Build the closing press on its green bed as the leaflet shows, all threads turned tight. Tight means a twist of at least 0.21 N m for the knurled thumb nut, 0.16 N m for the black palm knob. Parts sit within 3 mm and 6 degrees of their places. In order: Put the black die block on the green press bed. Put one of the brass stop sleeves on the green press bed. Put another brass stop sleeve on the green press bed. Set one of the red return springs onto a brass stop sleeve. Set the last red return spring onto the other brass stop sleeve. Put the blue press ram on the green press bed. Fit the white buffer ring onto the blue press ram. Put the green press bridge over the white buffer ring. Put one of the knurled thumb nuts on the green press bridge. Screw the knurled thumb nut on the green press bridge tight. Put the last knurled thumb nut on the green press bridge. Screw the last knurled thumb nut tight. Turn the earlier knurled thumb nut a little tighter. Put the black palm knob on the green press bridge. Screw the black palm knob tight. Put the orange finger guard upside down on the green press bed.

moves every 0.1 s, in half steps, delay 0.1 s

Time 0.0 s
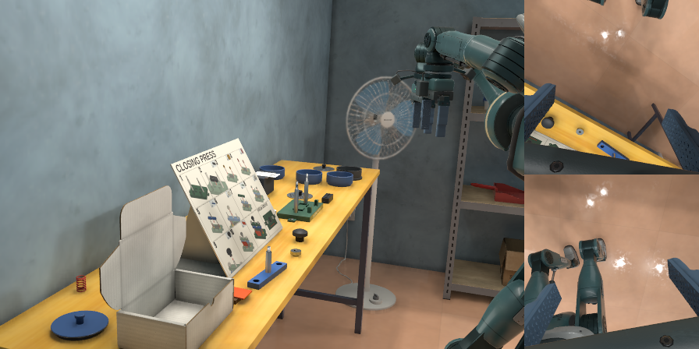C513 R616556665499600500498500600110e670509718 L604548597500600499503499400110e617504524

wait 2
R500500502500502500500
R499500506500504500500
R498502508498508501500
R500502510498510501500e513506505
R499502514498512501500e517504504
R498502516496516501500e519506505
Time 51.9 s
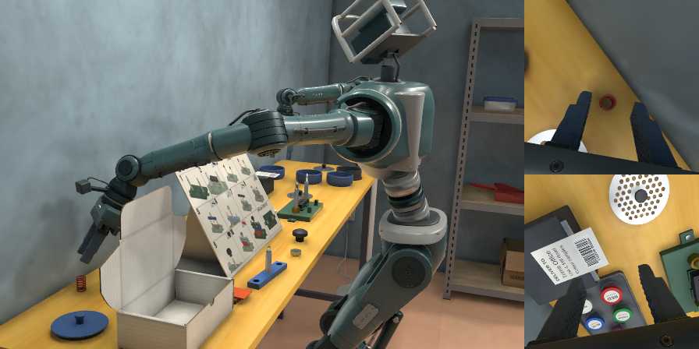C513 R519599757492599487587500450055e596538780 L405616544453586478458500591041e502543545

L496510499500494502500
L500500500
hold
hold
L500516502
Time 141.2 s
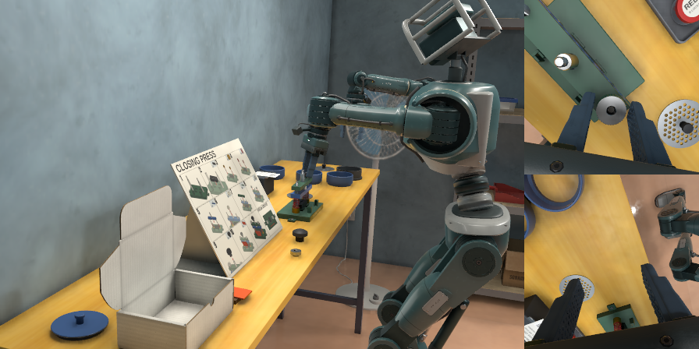C513 R585583779493599487587500450060e661539802 L540606719483598493462500593034e544544649

L500502500515412481500
L500500502506418493500
L501500502500448500500
L502500500500480502500
hold
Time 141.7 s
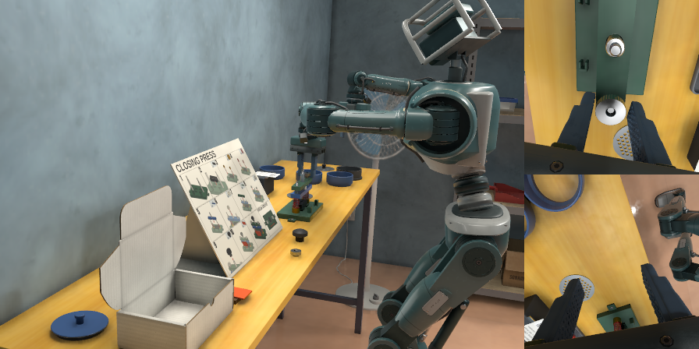C513 R585583779493599487587500450060e661539802 L540606719500600499411500546034e543548645

hold
L500500500500524500465
L500502500500550500500
L500502500500582500500
L500502500500604500500
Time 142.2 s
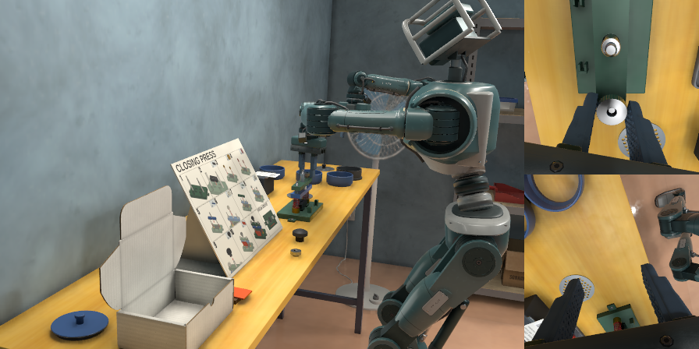C513 R585583779493599487587500450060e661539802 L540606719499600499419500558028e543548645

L500502500500612500500
L500502500500616500500
L500502500500616500500
L500502500500616500500
L500502500500616500500
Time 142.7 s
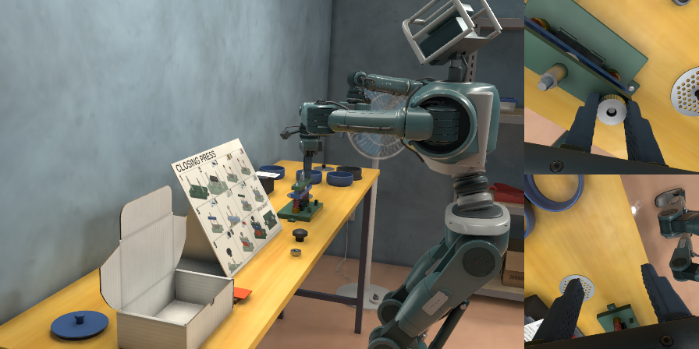C513 R585583779493599487587500450060e661539802 L540606719499600499514501599027e543548645

L500502500500618500500
L500502500500618500500
L500502500500616500500
L500502500500616500500
L500502500500616500500
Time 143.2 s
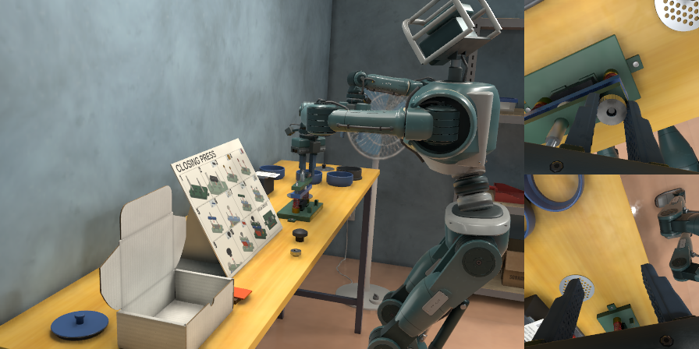C513 R585583779493599487587500450060e661539802 L540606719500600500589501547027e542548645

L500502500500616500500
L500502500500616502500
L500502500500616502500
L500502500500618500500
L500502500500616500500
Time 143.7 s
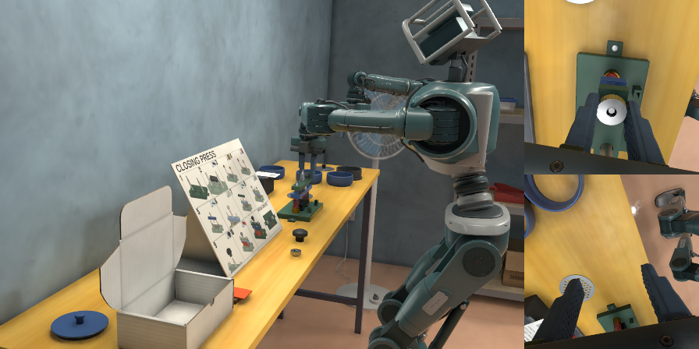C513 R585583779493599487587500450060e661539802 L540606719500600499585500447027e543547645

L500502500500618500500
L500502500500616500500
L500502500500616500500
L500502500500618500500
L500502500500616500500
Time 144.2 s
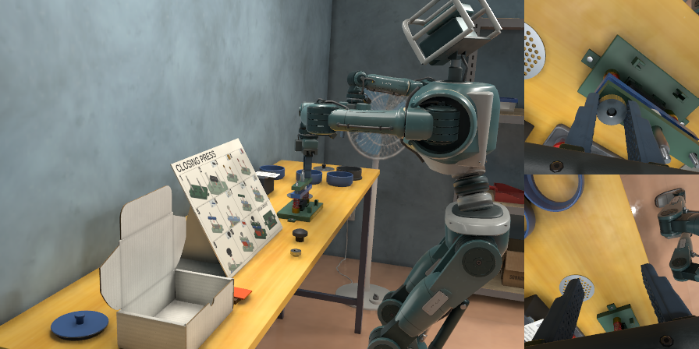C513 R585583779493599487587500450060e661539802 L540606719500600499497499400027e543547645

L500502500500616500500
L500502500500616500500
L500502500500616500500
L500502500500610500500
L500502500500570500500
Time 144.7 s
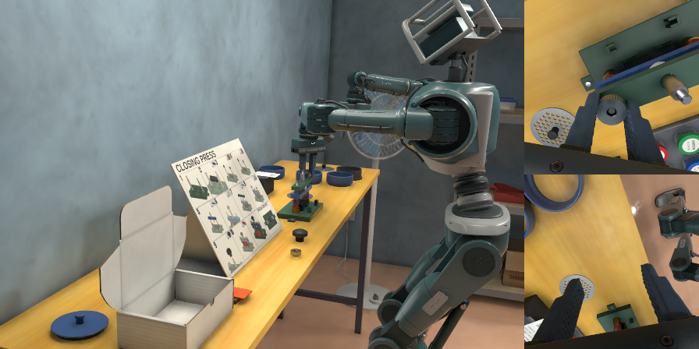C513 R585583779493599487587500450060e661539802 L540606719500600499408499462027e543547645

L500502500500528500500
hold
hold
L500502500500476500510
L500502500500450500508
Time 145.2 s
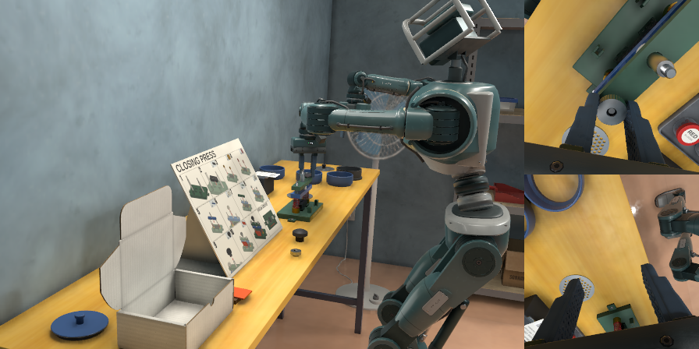C513 R585583779493599487587500450060e661539802 L540606719500600499402500483027e543547645

L500502500500422500500
L500500500500402500500
L500498500500390500500
L500498502502388500500
L500500502502386500500
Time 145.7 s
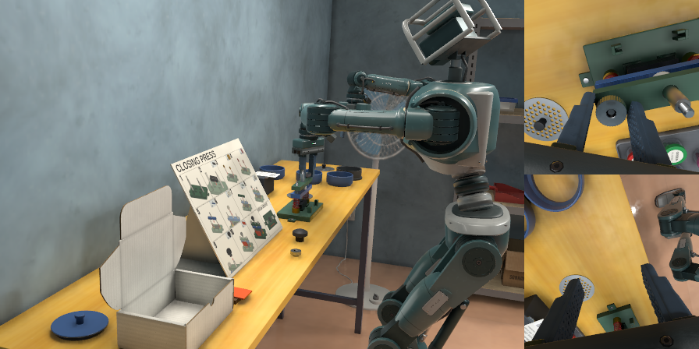C513 R585583779493599487587500450060e661539802 L540607719500600499436499423035e543547645

L500500500500388500500
L500500500500390500500
L500500500500388500500
L500500500500388500500
L500500500500388500500
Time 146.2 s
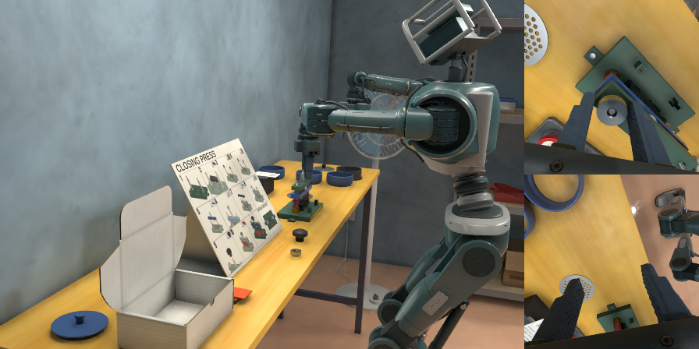C513 R585583779493599487587500450060e661539802 L540607719499600499532500405035e543548645

L500500500500388500500
L500500500500388500500
L500500500500388500500
L500500500500388500500
L500500500500388500500
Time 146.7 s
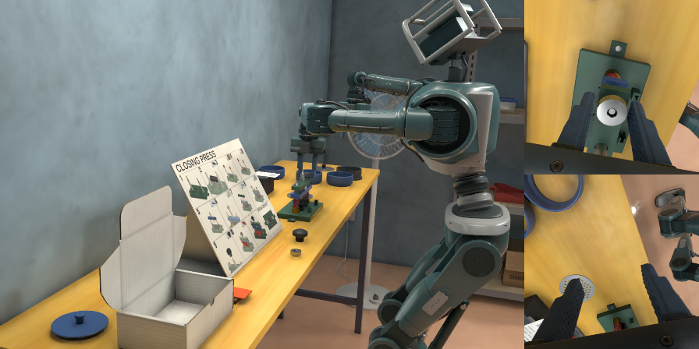C513 R585583779493599487587500450060e661539802 L540607719500600499597500476035e543548645

L500500500500388500500
L500500500500388500500
L500500500500388500500
L500500500500388500500
L500500500500388500500
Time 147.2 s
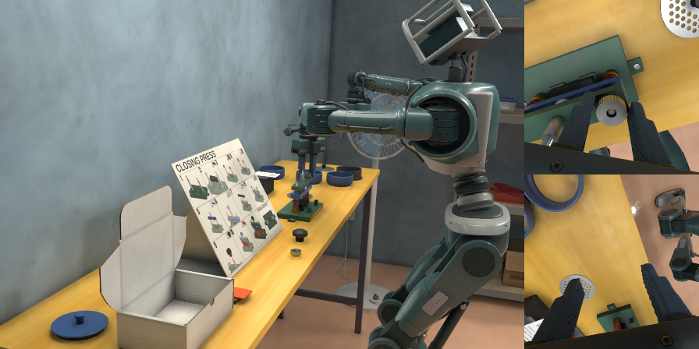C513 R585583779493599487587500450060e661539802 L540607719500600499572501570035e543548645

L500500498500388500500
L500500498500388500500
L500500500500388500500
L500500502500388500500
L500500500500388500500
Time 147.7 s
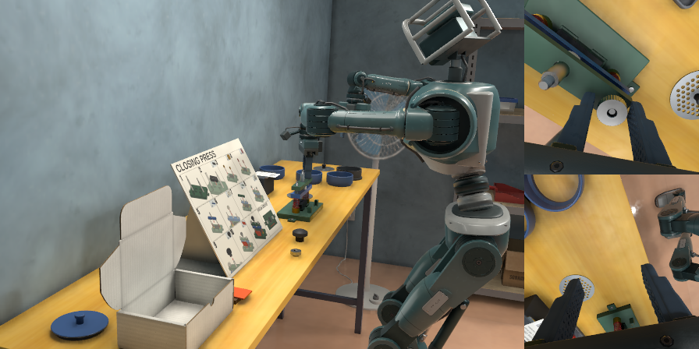C513 R585583779493599487587500450060e661539802 L540607719500600499479501598035e542548645

L500500500500388500500
L500500500500388500500
L500500500500396500500
L500500500500432500500
hold
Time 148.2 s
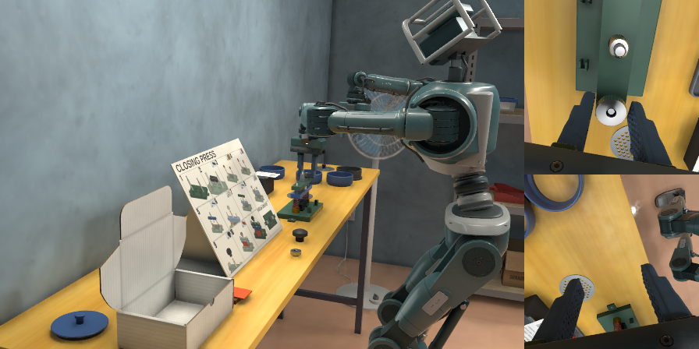C513 R585583779493599487587500450060e661539802 L540607719499600499407500537035e543549645

hold
L500500500500500500500
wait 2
L500500500500522500465
L500500500500548500500
L500500500500578500500
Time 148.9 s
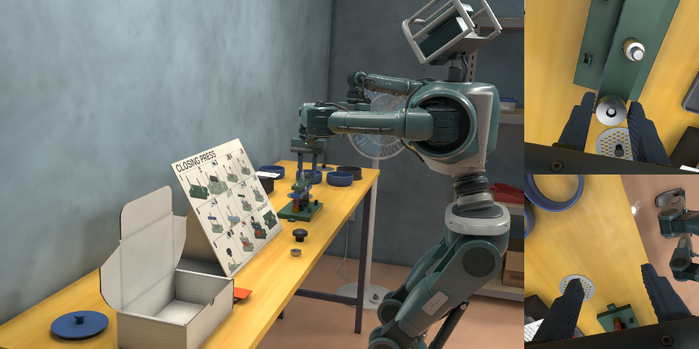C513 R585583779493599487587500450060e661539802 L540607719499600499405500530029e543549645

L500500500500600500500
L500500500500610500500
L500500500500612500500
L500500500500612500500
L500500500500612500500
